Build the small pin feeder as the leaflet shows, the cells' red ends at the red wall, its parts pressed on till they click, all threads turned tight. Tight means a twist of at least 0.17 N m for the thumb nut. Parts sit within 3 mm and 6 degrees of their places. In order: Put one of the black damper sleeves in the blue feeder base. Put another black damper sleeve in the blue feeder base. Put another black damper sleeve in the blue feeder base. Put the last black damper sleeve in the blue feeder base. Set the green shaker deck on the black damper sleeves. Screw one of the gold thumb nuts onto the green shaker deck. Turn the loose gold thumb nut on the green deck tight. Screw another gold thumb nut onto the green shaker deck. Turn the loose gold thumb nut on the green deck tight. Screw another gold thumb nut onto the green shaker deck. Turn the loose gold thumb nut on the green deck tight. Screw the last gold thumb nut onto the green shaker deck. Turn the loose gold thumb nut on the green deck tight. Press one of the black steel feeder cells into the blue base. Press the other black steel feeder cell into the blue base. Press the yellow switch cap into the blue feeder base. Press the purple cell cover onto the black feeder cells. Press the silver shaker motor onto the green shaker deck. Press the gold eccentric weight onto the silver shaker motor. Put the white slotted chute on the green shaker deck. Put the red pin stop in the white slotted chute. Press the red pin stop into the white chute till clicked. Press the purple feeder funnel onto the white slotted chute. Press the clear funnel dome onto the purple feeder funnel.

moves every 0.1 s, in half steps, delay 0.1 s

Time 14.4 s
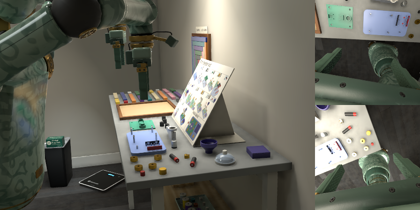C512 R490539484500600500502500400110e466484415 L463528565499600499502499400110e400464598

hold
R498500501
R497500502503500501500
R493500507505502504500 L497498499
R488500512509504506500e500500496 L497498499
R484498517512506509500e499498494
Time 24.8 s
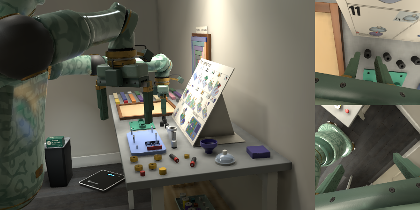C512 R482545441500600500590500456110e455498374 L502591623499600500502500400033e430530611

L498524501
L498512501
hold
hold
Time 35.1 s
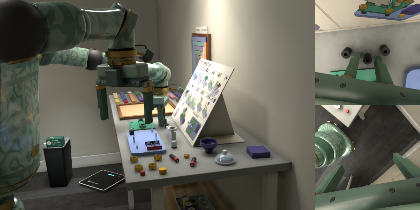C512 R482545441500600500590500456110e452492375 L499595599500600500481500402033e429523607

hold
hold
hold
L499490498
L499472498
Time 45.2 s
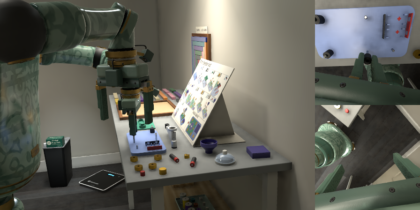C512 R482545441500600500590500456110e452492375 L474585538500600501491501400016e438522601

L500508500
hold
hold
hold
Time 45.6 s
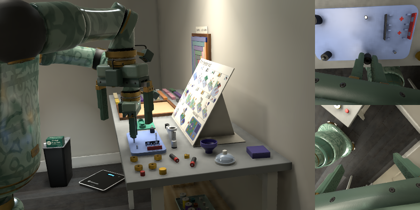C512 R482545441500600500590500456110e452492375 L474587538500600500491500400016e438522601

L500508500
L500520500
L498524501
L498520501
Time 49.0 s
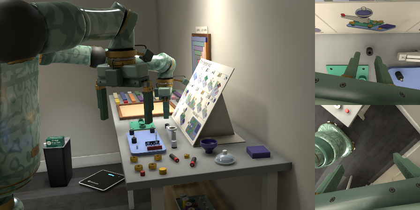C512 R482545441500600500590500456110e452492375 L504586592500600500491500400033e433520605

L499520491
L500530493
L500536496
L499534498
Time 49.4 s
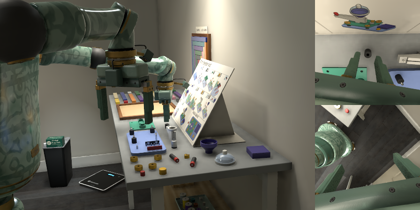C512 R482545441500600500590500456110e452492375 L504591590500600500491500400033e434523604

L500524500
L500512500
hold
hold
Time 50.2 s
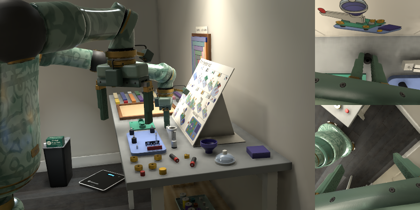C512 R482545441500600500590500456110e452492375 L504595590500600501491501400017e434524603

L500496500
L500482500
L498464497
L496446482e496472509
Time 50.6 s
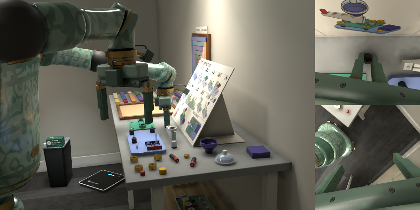C512 R482545441500600500590500456110e452492375 L504593590500600501491501400017e434523604

L492438460e498470508
L488452435e504478502
L483472414
L481482404
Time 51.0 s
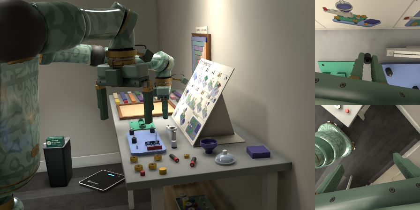C512 R481545441500600500590500456110e452492375 L502582580501600501491501400017e434518605

L480482402
L480484402
L481484404
L483490407
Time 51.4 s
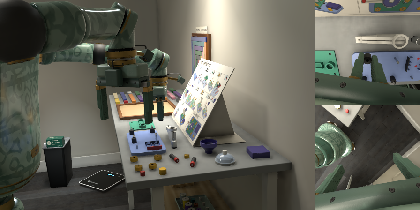C512 R481545441500600500590500456110e452492375 L497578559500600501491501400017e440517601

L485498418
L488508439
L491514463
L495510484
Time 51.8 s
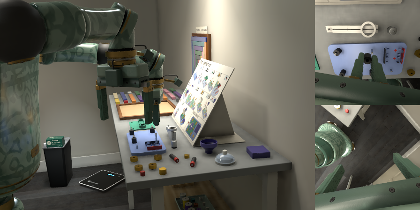C512 R482545441500600500590500456110e452492375 L494579543500600501491501400017e445518595

hold
L499500498
hold
L500500500
L498510501
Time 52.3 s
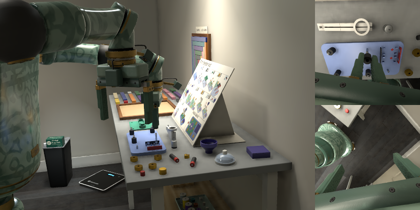C512 R482545441500600500590500456110e452492375 L494580542500600501491501400017e445518595

L498520501
L498522501
L498520501
L499516498
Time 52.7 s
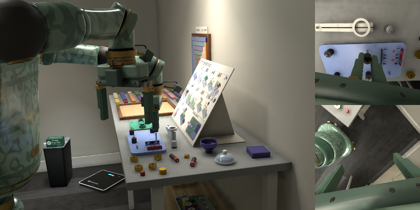C512 R482545441500600500590500456110e452492375 L494584542500600501491500400017e445521595

L499514498
L498508501
hold
hold
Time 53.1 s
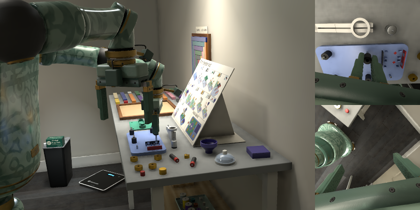C512 R481545441500600500590500456110e452492375 L494586542500600500491500400017e445521595

L498500501
L498498501
L498500501
L498504501
hold
L500500500
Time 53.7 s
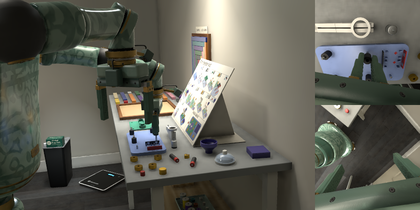C512 R481545441500600500590500456110e452492375 L494587542500600500491500400017e444522595

hold
hold
L500508500
L500520500
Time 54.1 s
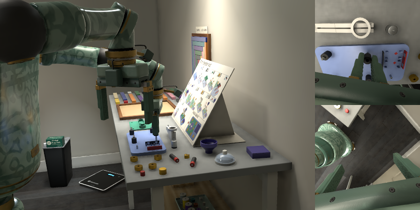C512 R481545441500600500590500456110e452492375 L494587542500600500491500400017e444522595

L498524501
L497520499
L499512498
hold
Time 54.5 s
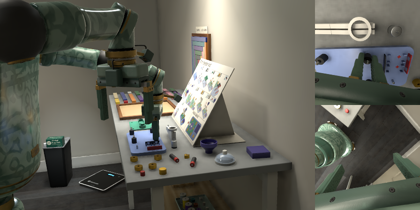C512 R481545441500600500590500456110e452492375 L494592542500600500491500400017e444524594

hold
L498500501
hold
L498500501500500500518
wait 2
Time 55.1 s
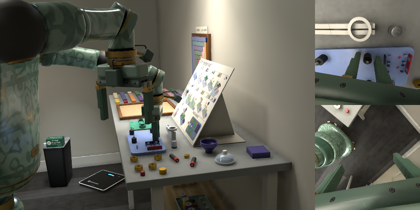C512 R482545441500600500590500456110e452492375 L494592542500600500491500400035e444524594

hold
L499488498
L499470498
L499446505500502500500
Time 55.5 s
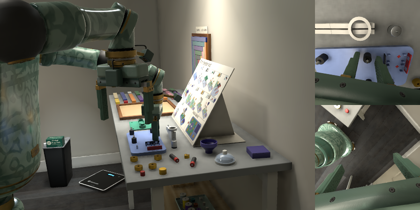C512 R482545441500600500590500456110e452492375 L494589542500600500491500400035e444523594

L495426515500510500500
L487438541500526500500
L478476575500546500500
L471506598500560500500
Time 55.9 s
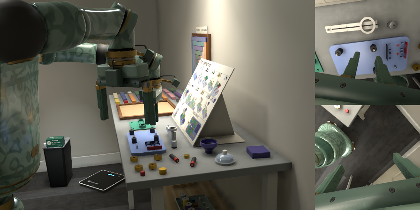C512 R482545441500600500590500456110e452492375 L491578551501600500471500404035e438517602

L469514606501564502500
L469514606501564502500
L468512604500566500500
L468512604500566500500
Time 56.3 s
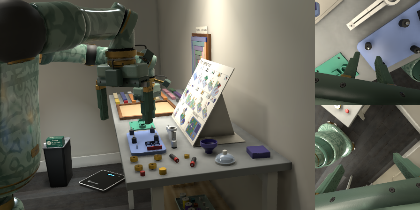C512 R482545441500600500590500456110e452492375 L485581574501600499430500429035e423518612

L468514604503566501500
L469514599503564501500
L472510592500558500500
L477508577500548500500
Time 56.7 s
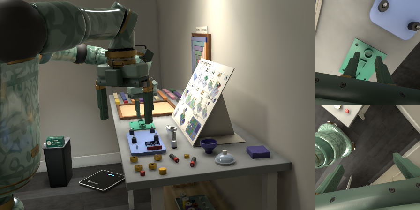C512 R482545441500600500590500456110e452492375 L479584596500600499405500468035e410515617

L484506554502534499500
L490504530502520499500
L495500510
L498498501501502502500
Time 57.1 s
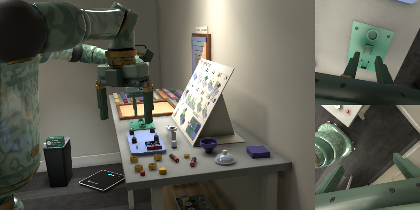C512 R482545441500600500590500456110e452492375 L477585604501600500401501485035e407514618

hold
L500500500500500500500
hold
hold
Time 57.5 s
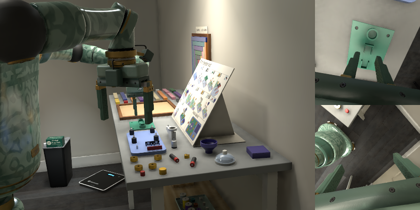C512 R482545441500600500590500456110e452492375 L477585604500600500401500486035e407514618

L499510494500500500503
L498520489
L500532493
L501538497
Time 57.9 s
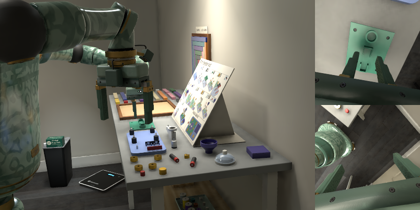C512 R481545441500600500590500456110e452492375 L477589602500600500401500485038e408516618

L499534498
L500524500
L500512500
hold
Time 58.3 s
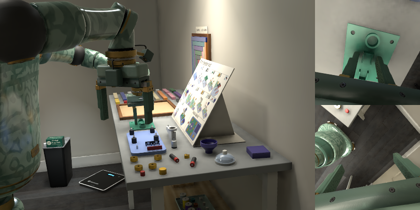C512 R482545441500600500590500456110e452492375 L477595602500600500401500485038e409518617

hold
L497498499500500500463
hold
hold
hold
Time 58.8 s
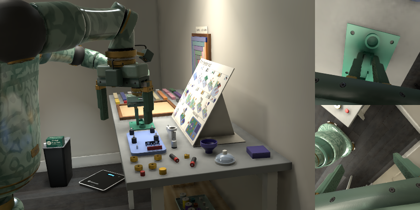C512 R482545441500600500590500456110e452492375 L477595602500600500401500486022e409518617

L500496500
L500482500
L501462497
L501438486
L503426467
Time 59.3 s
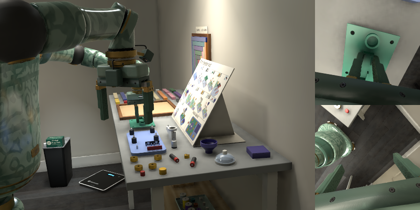C512 R482545441500600500590500456110e452492375 L477590602500600500401500485022e408515618

L506444438
L511470411500498500500
L513488398e543510486
L513494396e550512481
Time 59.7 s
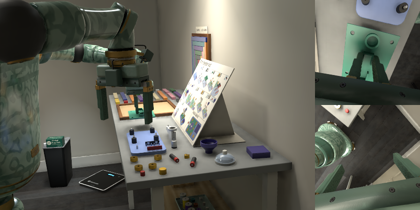C512 R482545441500600500590500456110e452492375 L479579587501600500401501485022e414516616

L512494394e556512477
L512496397498498501500
L512500401
L510504409
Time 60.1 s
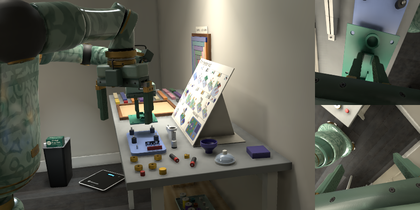C512 R482545441500600500590500456110e452492375 L481579564500600500401500484022e427519610

L506512433499498498500
L504516460
L501510483
L499502494
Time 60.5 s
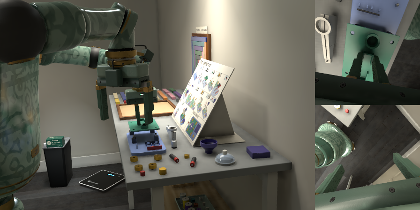C512 R482545441500600500590500456110e452492375 L482581552500600500401500483022e433521605

hold
hold
L498510501
L497520499501500502500
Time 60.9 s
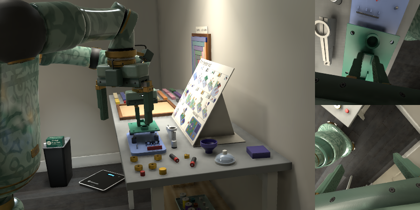C512 R482545441500600500590500456110e452492375 L482582551501600500402501483022e433522605

L497520499
L500516500
L498510501
hold
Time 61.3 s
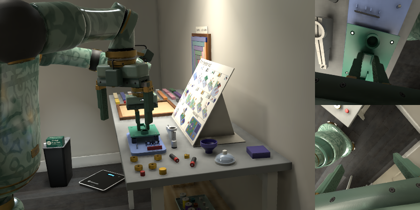C512 R482545441500600500590500456110e452492375 L482586551500600500401500483022e433524604

hold
hold
L500500500
L500504500
hold
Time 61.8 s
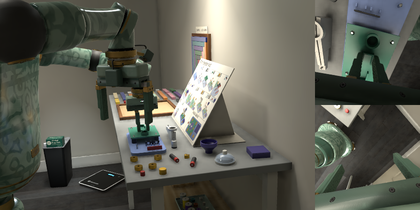C512 R482545441500600500590500456110e452492375 L482587551500600500401500483022e433524604

L497500499501500502500
hold
hold
L500502500500500500517
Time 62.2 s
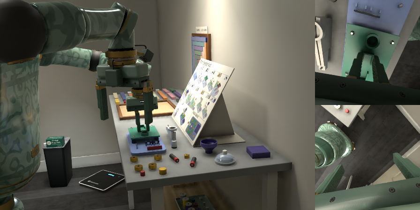C512 R482545441500600500590500456110e452492375 L482587551500600500402500483022e433524604

hold
hold
hold
L497494499
L497480499
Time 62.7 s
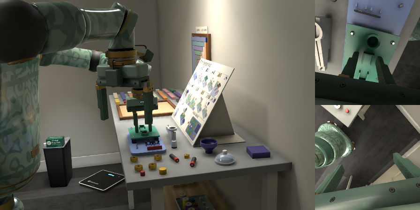C512 R482545441500600500590500456110e452492375 L482587551500600500402500483039e433524604

L499464494500498500500
L498464462500492500500
L496474428500484500500
R499500498 L493490404500478500500
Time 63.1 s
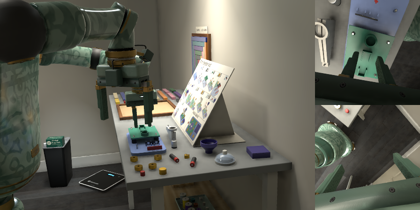C512 R481545442500600500590500456110e452492375 L481581546500600500402500478039e438521601

L492502395500476500500
L491506393499476498500
L490508396499474498500
L492510399499474498500
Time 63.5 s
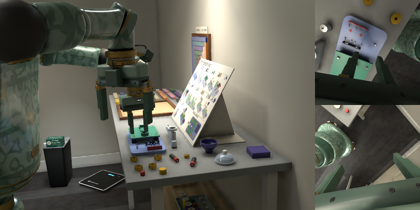C512 R481545441500600500590500456110e452492375 L479581523500600500408500461039e450523587

L492512406500478500500
L493516431498484501500
L496518458497490499500
L496512482499494498500
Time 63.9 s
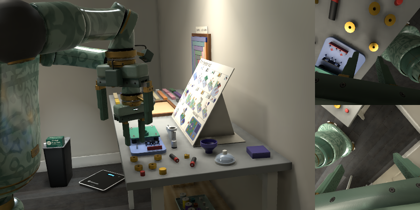C512 R481545441500600500590500456110e452492375 L477584506500600501415500448039e457525575

hold
hold
hold
hold
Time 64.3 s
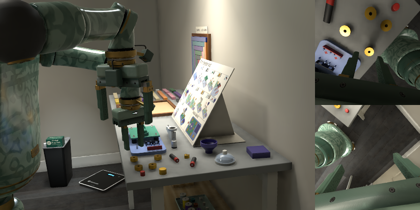C512 R481545441500600500590500456110e452492375 L477585504500600500416501446039e457525574

L498510497
L496522493
L497532495
L499538498
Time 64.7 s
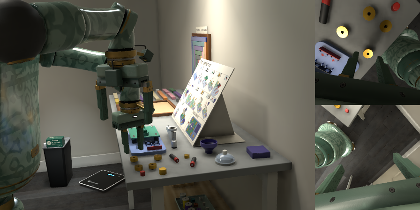C512 R481545441500600500590500456110e452492375 L477590503500600500416500446039e457528573

L498536501
L500524500
L500512500
hold
